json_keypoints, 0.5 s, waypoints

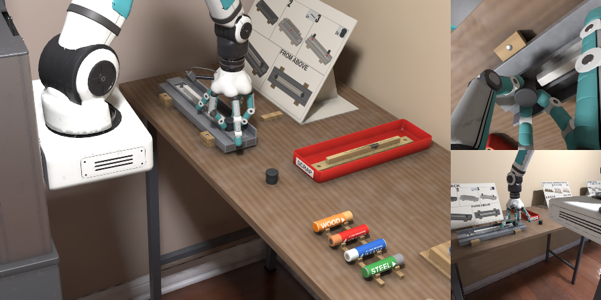R 472 220 916, 0 0 -100, 99 10 0, 21, tips 0 -18 146, 100 -33 140, 11 15 146, -11 15 146, -90 -30 145. Camera -212 -1262 1812, 35 78 -51, 92 -40 2
{"arm": {"points": [472.1, 220.1, 1036.1, 451.3, 218.3, 916.1, 492.2, 222.5, 916.0], "thumb": [0.0, -18.3, 146.2], "index": [100.2, -32.8, 139.8], "middle": [11.3, 14.9, 146.3], "ring": [-10.9, 15.2, 145.9], "little": [-89.9, -29.7, 145.2]}}

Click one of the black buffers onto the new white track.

{"arm": {"points": [471.8, 219.3, 1037.8, 441.1, 216.5, 917.9, 501.7, 222.9, 917.8], "thumb": [0.0, -30.5, 145.5], "index": [106.2, -34.8, 134.8], "middle": [17.8, 24.0, 145.7], "ring": [-18.0, 24.9, 145.9], "little": [-101.9, -33.7, 138.2]}}
